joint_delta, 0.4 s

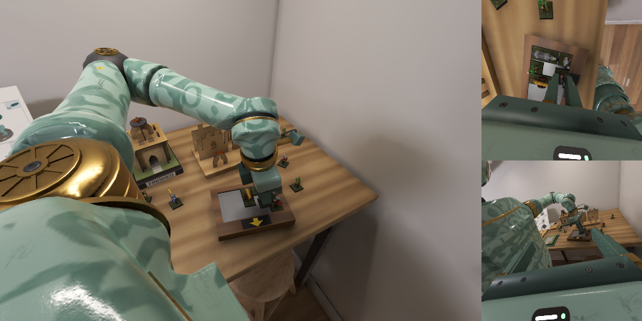R joints 34 44 -6 125 -73 86 -62, 352 -135 1144, -18 98 -7, 98 17 -12, 110. L joints 101 78 -101 141 -133 93 15, 360 290 929, 17 -4 -99, -37 -93 -3, 14. Torso joints 292. Base. Head 55 43. Camera 133 67 1333, 42 59 -68, 81 -58 0

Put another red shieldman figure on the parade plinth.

L466494484493467469521495 B500500500
